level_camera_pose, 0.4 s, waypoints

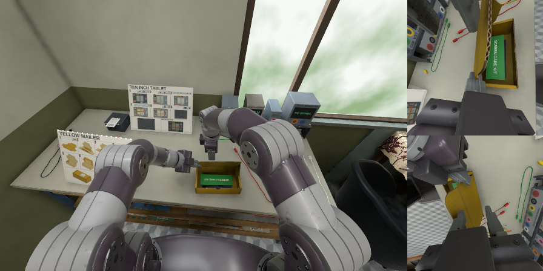R 38 574 450, 7 99 12, 8 -12 99, 47. L -26 668 450, 63 71 32, -8 47 -88, 4. Base. Camera 794, 0 72 69, 100 0 0
R509643362507599512508488599047 L493667363563571532492547412004 B500500500

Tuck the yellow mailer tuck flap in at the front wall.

R510643362506599512508487599047 L494667363563571533492548413000
